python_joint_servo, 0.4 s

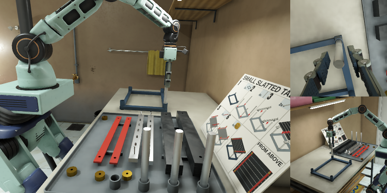R joints -13 45 24 73 -18 66 37, 566 269 171, 0 0 -100, 2 -100 0, 42. Torso joints 353. Base. Camera 473 -679 362, -2 96 -28, 100 4 5
arm.servo_j([-0.225, 0.777, 0.412, 1.272, -0.316, 1.153, 0.639])
arm.gripper.move(0.042)
torso.move(0.353)
base.move(0.000, 0.000, 0.000)

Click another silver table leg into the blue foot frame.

arm.servo_j([-0.225, 0.756, 0.415, 1.245, -0.305, 1.199, 0.630])
